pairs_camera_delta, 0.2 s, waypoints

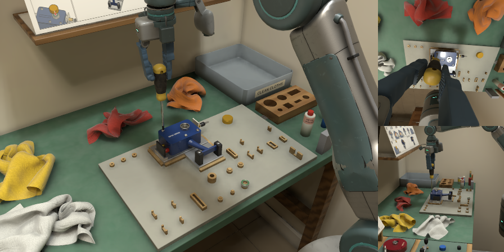R -61 -136 902, 3 81 58, 93 -24 29, 31. Base. Camera 695, 0 -80 -60

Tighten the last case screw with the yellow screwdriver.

position x=+0 y=-1 z=-1 grip=-10 | base forward=+0 left=+0 turn_left=+0.0
